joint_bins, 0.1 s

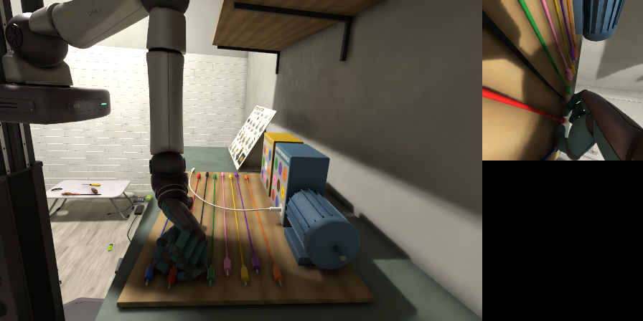R joints 15 75 -3 103 51 -54 -61, 448 -284 834, -28 -69 -67, 93 -37 0, 9, tips 18 30 106, 18 64 108, 6 44 74, -10 40 66, -21 39 60. Torso joints 827. Base. Camera 557 -652 1154, 0 97 -26, 100 1 6

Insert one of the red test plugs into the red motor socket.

128 128 128 128 128 128 128 8 128 129 128 128 127 128 128 128 128 128 128 128 128 128 128 128 128 128 128
